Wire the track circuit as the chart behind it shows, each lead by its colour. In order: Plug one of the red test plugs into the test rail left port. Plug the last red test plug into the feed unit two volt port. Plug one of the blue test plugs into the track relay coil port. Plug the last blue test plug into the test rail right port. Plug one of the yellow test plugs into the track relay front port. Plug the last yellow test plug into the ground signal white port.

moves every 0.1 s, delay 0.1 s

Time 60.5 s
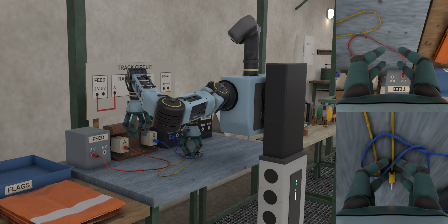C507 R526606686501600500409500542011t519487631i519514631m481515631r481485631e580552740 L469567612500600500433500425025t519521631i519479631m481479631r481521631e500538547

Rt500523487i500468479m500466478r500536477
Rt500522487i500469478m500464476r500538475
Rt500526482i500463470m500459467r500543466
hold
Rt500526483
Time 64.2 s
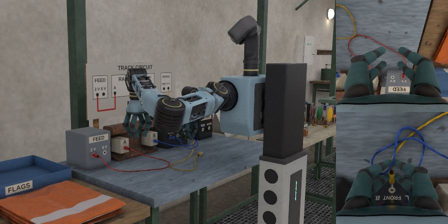C507 R524593721497600504432501426000t519493629i519508629m481511630r481488630e595541752 L469567612500600500433500425025t519521631i519479631m481479631r481521631e500538547

R491499509
R491499509
R491499509
R490499511
R490499510
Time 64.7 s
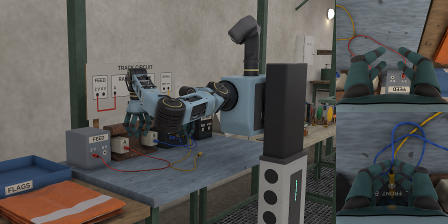C507 R521593724497600503433500426000t519493629i519508629m481511630r481488630e593540751 L469566612500600500433500425025t519521631i519479631m481479631r481521631e500538547

R490499510
R490500511
R491500509
R494500507
hold
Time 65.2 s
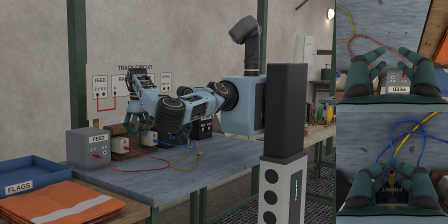C507 R518593726497600503433501426000t519493629i519508629m481511630r481488630e592540750 L469566611500600500433500425025t519521631i519479631m481479631r481521631e500538547

R499500503
R502500500
R503500499
R504500498
R504499497
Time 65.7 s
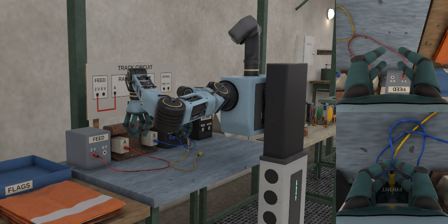C507 R519593726497600504432500426000t519493629i519508629m481511630r481488630e593540751 L469567612500600500434500425025t519521631i519479631m481479631r481521631e500538547

hold
hold
hold
R501500500t500525483i500464471m500460468r500542467
R500500501t500517489i500473481m500468479r500533478
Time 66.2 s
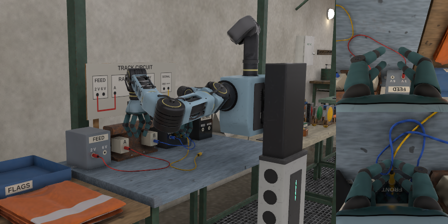C507 R519593726496600504432500426000t519493629i519508629m481511630r481488630e593540751 L469567612500600500433500425025t519521631i519479631m481479631r481521631e500538547

Rt500501498i500493496m500490494r500512494
Rt500488502i500510502m500507500r500494500
R501499500t500487503i500514503m500510501r500491501
R502498499t500486503i500516503m500510501r500491501
R505489496500501500500t500494501i500510502m500507501
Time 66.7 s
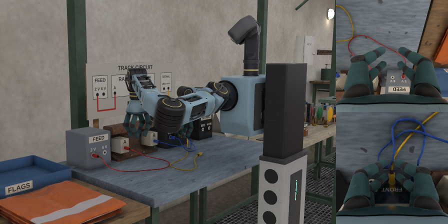C507 R519593726497600504432500426022t519480631i519518631m481519630r481481631e593540750 L469567612500600500433500425025t519521631i519479631m481479631r481521631e500538547

R508478493500502500500t500499500i500503500m500502500r500498500
R511466486499507500500i500499500m500500501
R513461478499514500500r500501500
R515467464499527499500e491488497
R517479452499539499500m500499500e486492494
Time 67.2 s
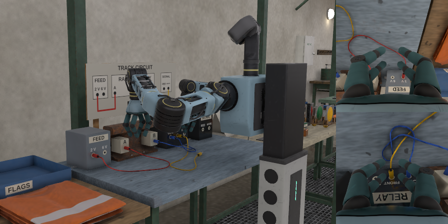C507 R522581720497600503423500436026t519479631i519521631m481521631r481479631e592536751 L469567612500600500433500425025t519521631i519479631m481479631r481521631e500538547

R519491443498548499500e482497491
R519500440498553499500
R519508439497554499500
R518513441497552499500
R517516446497547500500
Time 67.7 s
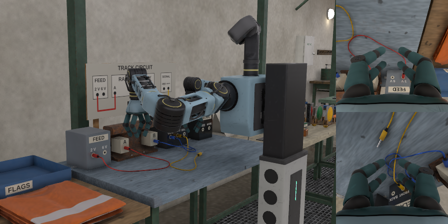C507 R529581696500600502400500501026t519479631i519521631m481521631r481479631e584537746 L469567612500600500434500425025t519521631i519479631m481479631r481521631e500538547

R515518454498541500500
R512517464498532501500
R510514473498524500500
R506508484499515501500
R504504492
